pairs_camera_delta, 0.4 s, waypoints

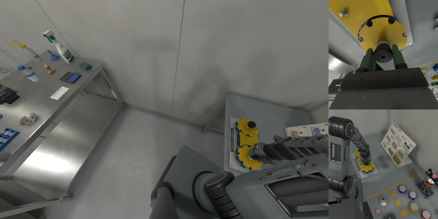R 500 252 600, 0 52 86, 80 51 -31, 43. Base. Camera 1600, 0 -52 -86

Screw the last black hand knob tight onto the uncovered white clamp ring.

position x=+0 y=+0 z=-1 rotation rx=-0.1 ry=+29.3 rz=+48.6 grip=-12
